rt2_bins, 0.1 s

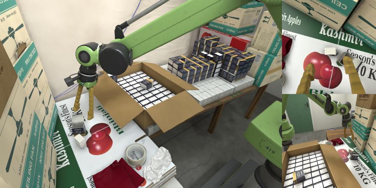R 709 -617 871, 27 -3 -96, 41 -90 14, 65. Camera 823 -48 1359, -47 -65 -59, -81 58 1

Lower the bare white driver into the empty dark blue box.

0 139 123 115 138 119 122 84
